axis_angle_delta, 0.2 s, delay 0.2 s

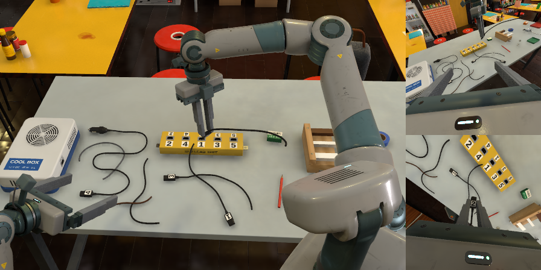R 581 -316 993, -16 6 -98, -29 -96 -1, 19. L 608 77 1074, 12 -87 -48, -99 -15 2, 128. Camera -11 384 1836, 47 -55 -69, -77 -63 -3

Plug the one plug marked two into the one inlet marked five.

right position: 0.5 -5.4 -2.3; rotation: 0.29 0.62 -0.73 19.2; gripper: 0.0
left position: 0.0 0.0 0.0; rotation: -0.26 -0.92 -0.29 0.1
